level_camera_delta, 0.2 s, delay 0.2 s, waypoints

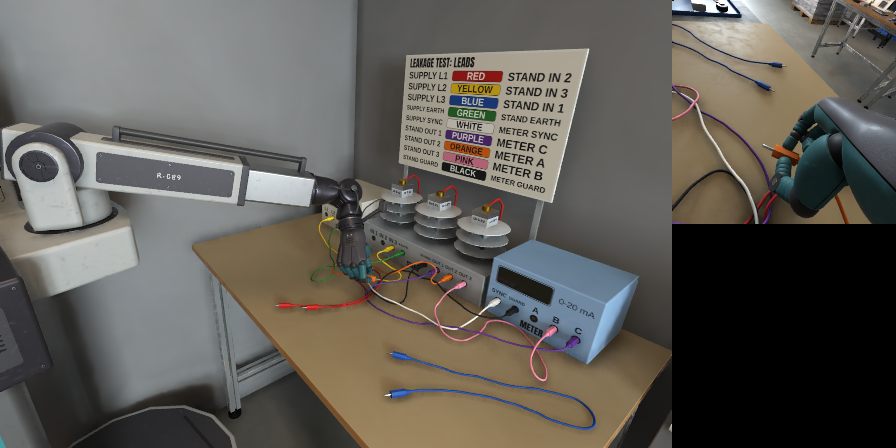R 89 486 804, 37 93 0, -25 10 -96, 0, tips 16 37 104, 19 58 104, 7 32 69, -8 28 64, -17 31 56. Base. Camera 557, 0 38 92, 100 -1 0

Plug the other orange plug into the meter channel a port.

R522498511501477500500t504519488i504483487m500500500r500500499l500500500 B500501500
